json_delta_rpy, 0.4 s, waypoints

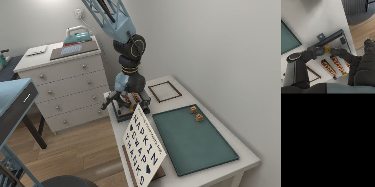R 541 177 40, -13 4 -99, -94 32 13, 15, tips 0 -22 158, 30 114 165, 0 17 159, -30 116 164. Base. Camera 583 -400 502, 1 82 -57, 99 -9 -12

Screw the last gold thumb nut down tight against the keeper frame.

{"arm": {"position": {"x": -0.5, "y": 0.5, "z": -1.7}, "rotation": {"roll": 2.4, "pitch": 6.4, "yaw": -44.9}, "grip": 0.00, "thumb": {"thumb_x": 0.0, "thumb_y": 6.0, "thumb_z": -2.0}, "index": {"index_x": 0.0, "index_y": -13.2, "index_z": 8.2}, "middle": {"middle_x": 0.0, "middle_y": -6.0, "middle_z": -2.8}, "ring": {"ring_x": 0.0, "ring_y": -7.5, "ring_z": 4.7}}}
